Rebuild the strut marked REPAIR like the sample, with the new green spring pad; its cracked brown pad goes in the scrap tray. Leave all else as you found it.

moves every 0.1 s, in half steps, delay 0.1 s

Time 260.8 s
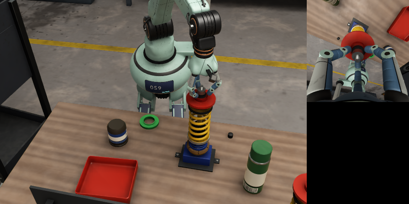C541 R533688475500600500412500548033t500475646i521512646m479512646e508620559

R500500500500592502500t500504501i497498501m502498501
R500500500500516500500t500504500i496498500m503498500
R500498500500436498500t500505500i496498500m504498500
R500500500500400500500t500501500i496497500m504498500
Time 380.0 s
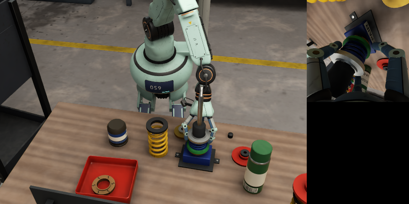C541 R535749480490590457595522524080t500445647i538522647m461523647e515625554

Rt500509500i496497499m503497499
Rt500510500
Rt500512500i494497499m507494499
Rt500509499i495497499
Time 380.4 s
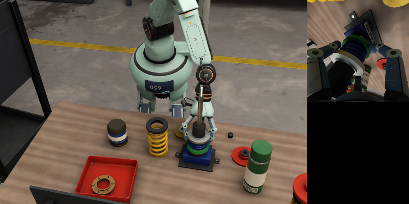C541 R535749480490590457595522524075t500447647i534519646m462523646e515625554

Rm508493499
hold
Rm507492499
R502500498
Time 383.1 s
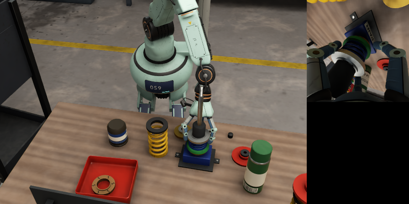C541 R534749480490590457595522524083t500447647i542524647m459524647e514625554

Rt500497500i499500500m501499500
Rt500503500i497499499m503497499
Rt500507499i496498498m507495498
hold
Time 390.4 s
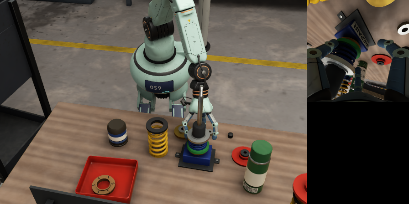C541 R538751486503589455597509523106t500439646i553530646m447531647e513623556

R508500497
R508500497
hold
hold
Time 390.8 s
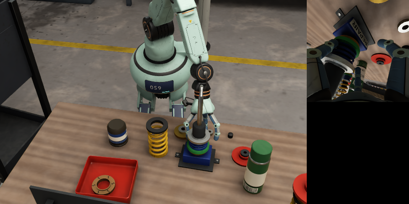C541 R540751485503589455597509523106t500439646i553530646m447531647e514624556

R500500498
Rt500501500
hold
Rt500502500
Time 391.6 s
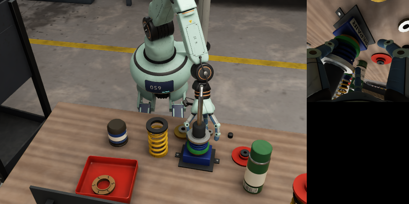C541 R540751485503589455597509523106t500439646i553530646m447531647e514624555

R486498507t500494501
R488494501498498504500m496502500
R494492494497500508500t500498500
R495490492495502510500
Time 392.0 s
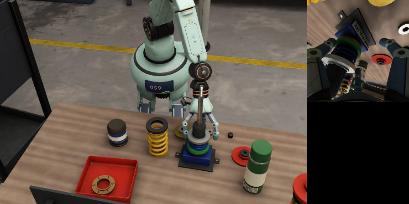C541 R538750485501589454596511524116t500433647i557533647m443533647e513623556

R495490492493500511500t500500499
R495490492493500509500
R497490492495502508500
R497488490495502510500
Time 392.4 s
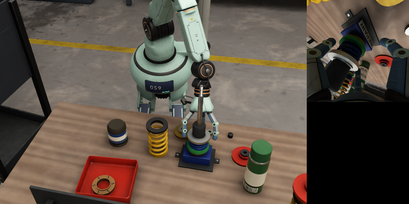C541 R536748484495587450596518523117t500433647i557533646m443533647e514623557

R495490492493500511500
R495492492495500508500
R498492494494500506500
R500496496496500504500
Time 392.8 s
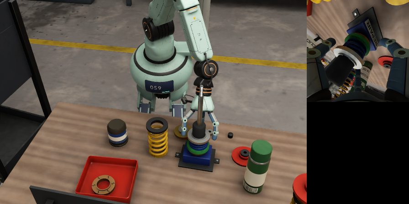C541 R535746481488584446594526521117t500433646i557533646m443533647e515623557

hold
R500500500
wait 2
Rt500503500i497498500m502499500
Rt500506501i492496501m507496501
Rt500502500i498499500m502499500
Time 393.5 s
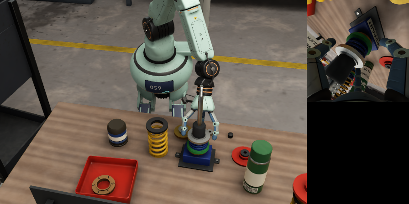C541 R535746481487583445594528520114t500435646i556532646m444533647e515623557

Rt500505501i494497501m506497501
Rt500499500i499499500m500500499
Rt500503500i494496500m505497500
Rt500507499i493496499m506496499
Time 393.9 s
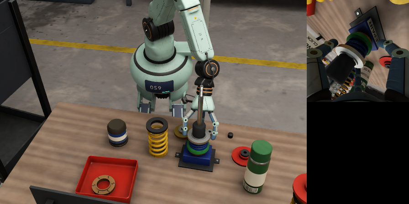C541 R535746481487583445594528520104t500439647i551530647m448530647e515623557

Rt500511500i491495500m510494500
Rt500510500i491495500m504497500
Rt500500501i498499500
R500500500t500503500i496498499m507495500
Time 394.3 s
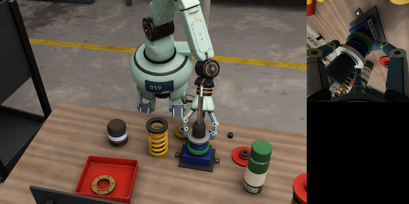C541 R535745481487583445594528520092t500443647i543525647m452528647e515623557

Rt500507500i493496499m512492499
hold
Rt500513499i491495499m514489499
Rt500513499i493496499
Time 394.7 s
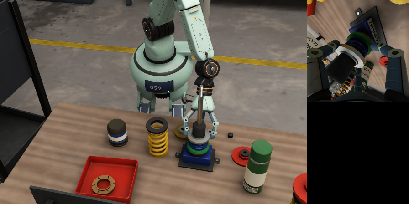C541 R535745481487583445594528520085t500443647i535521646m455529646e515623557

Rm512488499
hold
R500504502
R500506502m512486499
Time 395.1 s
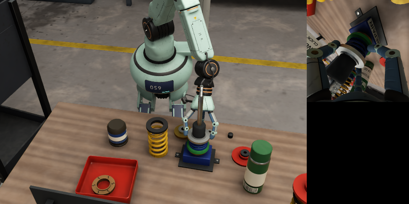C541 R535745481487583445594528520080t500444647i530517645m455529647e515623557

R500506502
hold
R500506500
hold
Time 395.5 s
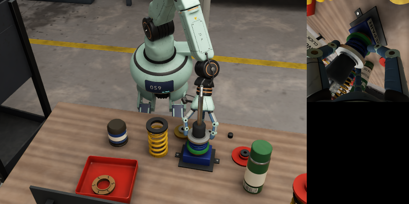C541 R535746481487583445594528520080t500444646i530517645m454528647e515623557

R500504500
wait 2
R498504500502494500500
R496506500502490500500
R496506500502488500500
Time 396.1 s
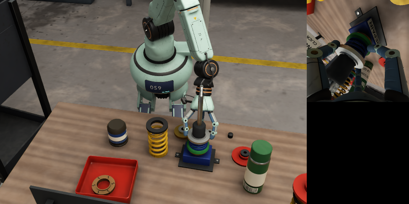C541 R535746481489583445593528524080t500444646i530517645m454528647e515623557

R498506500
R500506500500502500500
R502506500500512500500
R504506500502516500500m513486498
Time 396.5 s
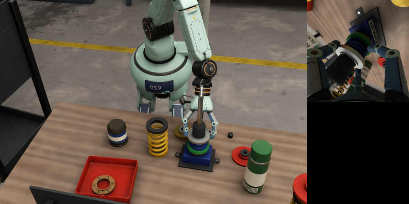C541 R535746481489582444593528523080t500444646i530517645m454528647e515623557

R506506498502516500500
R504506498502512500500
R500504500
hold
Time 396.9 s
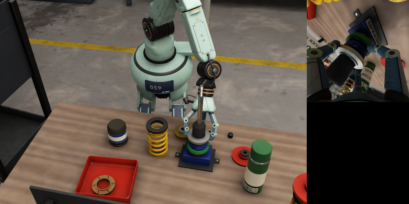C541 R536746481485583446595528515080t500444646i530517645m454528646e516624556

R500504500
hold
hold
R500500500500500500500
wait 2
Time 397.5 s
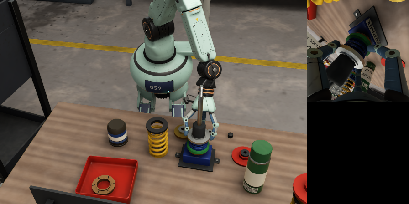C541 R536746481485583446595528515080t500444646i530517645m454528646e516624556

hold
R500500500
hold
Rm511486499
hold
Rt500508500m509491500
R500502500t500502500m503497500
Rt500499500i501501500m499501500
Rt500497500i503502500m497501500
R500502500t500495500i506504500m496502500
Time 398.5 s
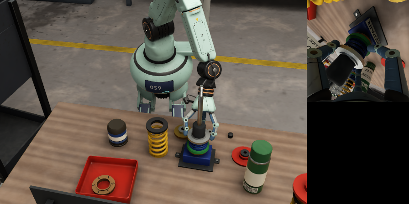C541 R536746481485583446595528515083t500442646i530518645m453529647e516624556

Rt500486500i524514502m487506500
Rt500490500i523513501m490505500
Rt500498500i518510500m495502500
Rt500504500i508504499m501499500
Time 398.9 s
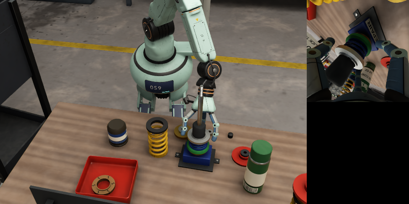C541 R536747481485583446595528515114t500431646i551530647m442534647e517624556

hold
Ri502501500
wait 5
R503490510t500499500i501501500m499500500
R505478522
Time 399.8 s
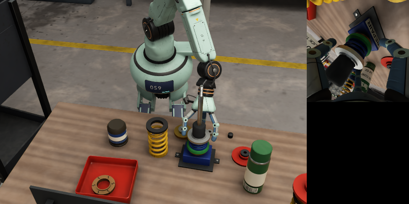C541 R536747481485583446595528515114t500435646i556532646m444533647e516624556

R506464534i501501500
R505454544502502500500t500499500
R495446552504506500500
R482442555506510498500
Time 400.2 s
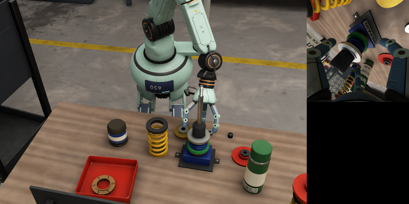C541 R537737490484583447595527514116t500434646i557533647m443533647e512616567

R459448549510514497500
R438458538512518497500
R419470523514520495500
R409482514514520495500
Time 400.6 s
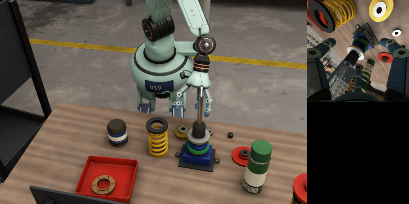C541 R526727500481587454597524505116t500434646i557533647m443533647e503610579

R406498502512520495500
R409512494510516497500
R427524487506512498500
R449530485
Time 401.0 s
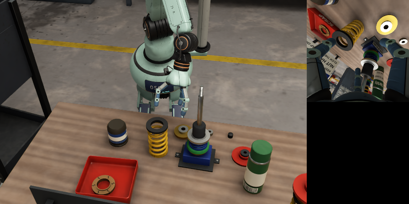C541 R508727500479591463598521496116t500434646i557533647m443533647e500609581

R471530488502502502500
R487526491
R498514494
hold
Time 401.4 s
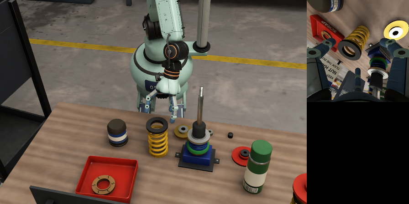C541 R500733498478591466598520493116t500434646i557533647m443533647e500611575

hold
hold
hold
R510500495
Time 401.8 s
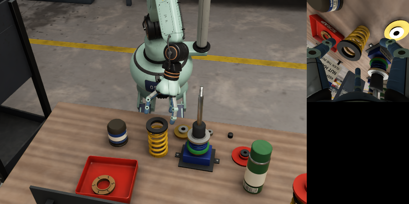C541 R500734497478591466598521493116t500434646i557533647m443533647e500611575

R519496491
R530482492
R536468496
R526468500
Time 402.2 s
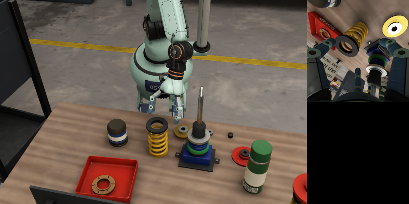C541 R507730496478591466598521493116t500434646i557533647m443533647e501611576

R506482506
R484504507
R470530502
R461556493
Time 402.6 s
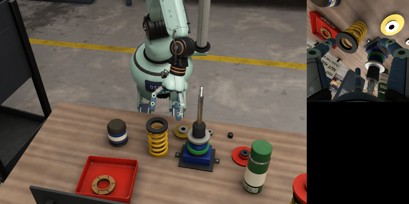C541 R504731497478591466598521493116t500434646i557533647m443533647e500611576

R463574484
R471576480
R480570477t500505500i496498500m504498500
R489550481t500505501i495497501m505497501
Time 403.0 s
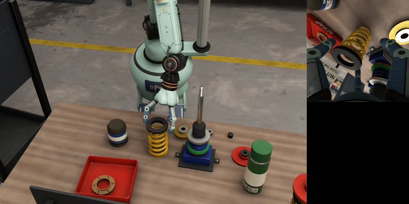C541 R498745493478592466598521493116t500434646i557533647m443533647e501616566

R491532487t500504500i497498500m503498500
R496516494t500504500i494496500m505497500
Rt500500499i500500499m500500499
R500500500t500502500i494497500m505497500
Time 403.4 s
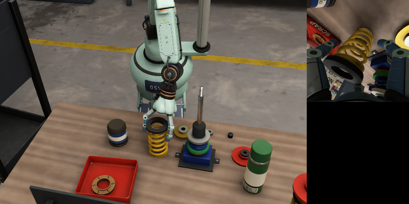C541 R497751491478591466598521493103t500440647i551530647m448530647e501620558

Rt500503500i495497500m504498500
Rt500511500i489494500m510494500
Rt500511500i490494500m510495500
Rt500509500i490494500m510494500
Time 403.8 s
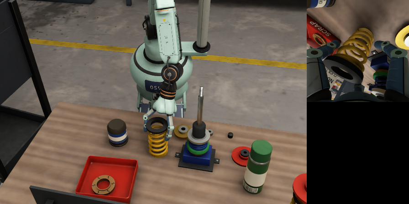C541 R497751491478591466598521493085t500448647i542525647m457525647e501620558

Rt500495500i500499500m502499500
Rt500499500i497498499m504498499
Rt500505500i491495498m510494498
Rt500504500i494497499m506496499
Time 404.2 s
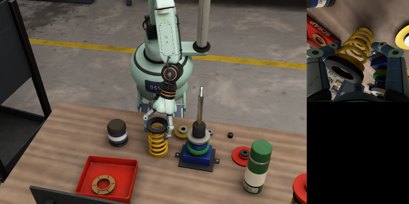C541 R497751491478591466598521493080t500446647i538522646m460523647e501620558

Rt500507499i493496499m508495499
Rt500509499i494497500m510495499
Rt500510499i493496499m511494498
R502502500500500500500t500511499i493496499m513493498
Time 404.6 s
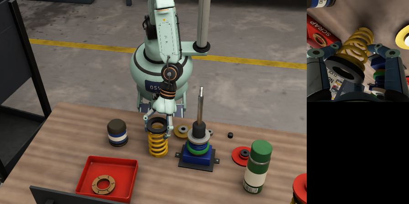C541 R496751491478591465598520493069t500450646i530517645m463521646e501620558

Rt500513499i493496499m513493498
Ri492496498m514492497
Rt500515499i491495498m515492497
R502502500t500515498i490495496m516491496
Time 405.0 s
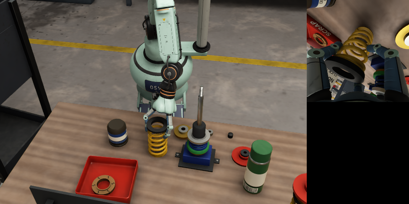C541 R496751491478591465598520493067t500450646i529516645m464521646e501620558

R502490500t500516498i489494496m518490496
R502476500
R502454500m515486496
R500432500t500514498i497499500m511481496
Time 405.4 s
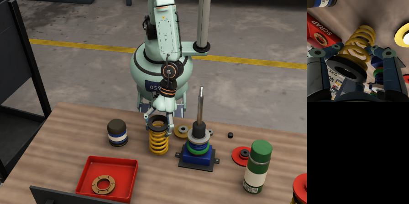C541 R497746491479591466598520493057t500453647i521512643m471525646e501618562

R500420502500498500500m508480496
R502418500500496500500m508479496
R504418500500496500500
R504420500500496500500m509479495
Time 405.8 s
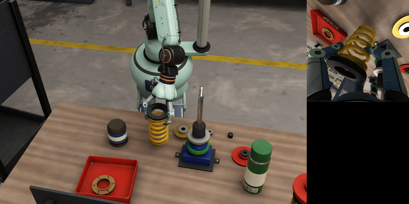C541 R497729491479591465598520495058t500453647i521512644m469524646e499611575

R504420498500494500500
R506422498500492500500i499500499m509479494
R506422500500492500500
R506422500500492500500
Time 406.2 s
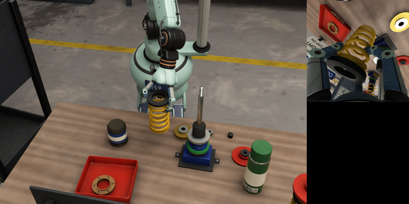C541 R498714490481591464598520500058t500452647i520512643m467522646e498608583

R508422497500492500500i500501500m510479495
R510422495500492500500
R512422495500492500500
R514422497498490500500
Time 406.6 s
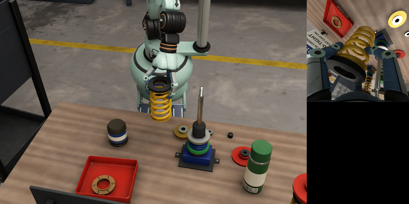C541 R500697490484592464598520506059t500452647i521513644m466521646e496606591

R514422497498490500500
R516424495500492502500
R520424493500492500500
R522426493500490500500
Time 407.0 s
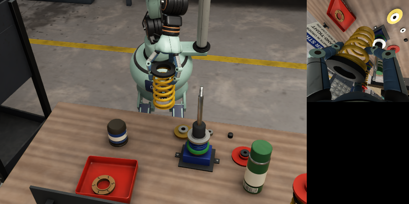C541 R503681489486591462597520513060t500452647i521514644m465521646e496605596

R524426494500492500500
R528428492500492500500i500499500m513481495
R533430490498492500500
R537432487498494500500
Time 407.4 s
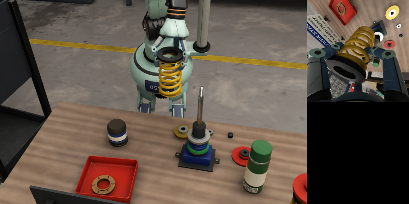C541 R509665487488592462596520519060t500452647i521513644m465521646e495605596

R543438487500494500500
R551444485500494500500
R559458482
R563474480498496500500
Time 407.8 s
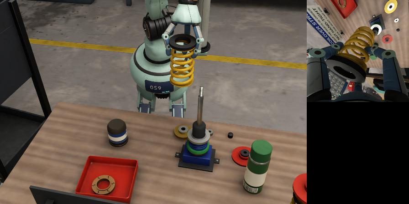C541 R520652484490592461595520523060t500452647i521513644m465521647e497606590

R557492482
R545508487
R528520494
R510528497
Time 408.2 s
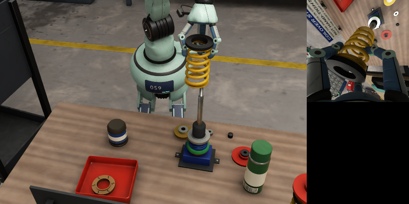C541 R531653480490591461595521524060t500452647i522513644m465521647e501608583

R502544500
R504556500
R506566502i501499500
R504570502
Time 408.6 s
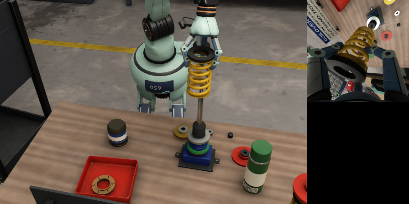C541 R532664479490591461595520524060t500452647i522513644m465521647e501608583

R502570500498500500500
R504570500
R506572502i498500499m513482494
R506570502498500500500
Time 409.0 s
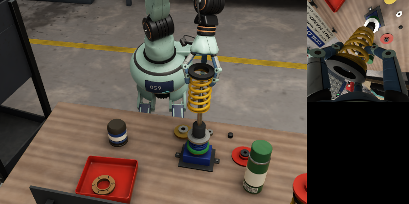C541 R533681479490591460595521524060t500452647i523512644m465521647e502609582

R504566500
R504558500
R502542502
R502528502
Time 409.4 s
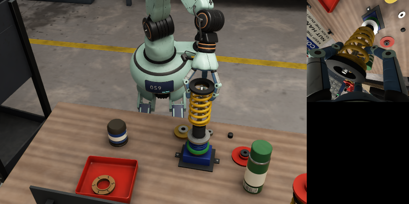C541 R535697479490591460595521524060t500452647i522513643m465521646e504610577

R500512502
hold
hold
hold
hold
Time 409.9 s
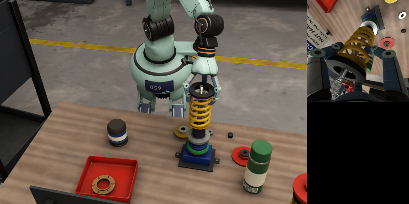C541 R535699479490591460595521524060t500452647i522513643m465522646e504611577

R500508498500500498500
R498520496500500496500
R498530496
R498536500
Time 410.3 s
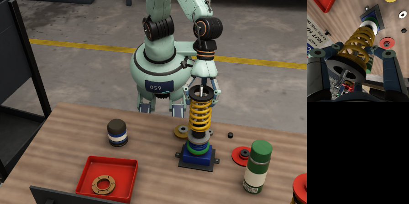C541 R534702478492591460595519524060t500452647i522513643m465521646e504611576

R500542502
R500540502
R500530502i500500501m513482495
R500520502
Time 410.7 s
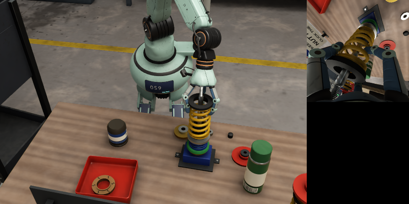C541 R534713478492591460595519524060t500452647i522513644m465522646e506613572

R500512502
R500508502
R500508500i495497497m514483495
R500508500i499500499m513482495
